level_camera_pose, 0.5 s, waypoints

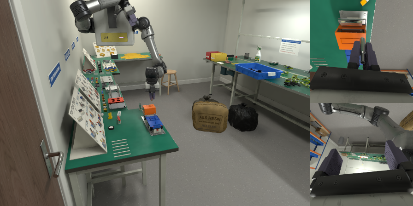R -154 28 1527, 43 89 -14, -20 25 95, 94. L -25 509 1275, -1 100 1, 99 1 12, 11. Base. Camera 674, 0 40 92, 100 1 0
R462507632543589486480525595094 L494627569499600501599501512011 B500500500

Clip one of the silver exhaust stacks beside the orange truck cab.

L499632553500600500596499528000
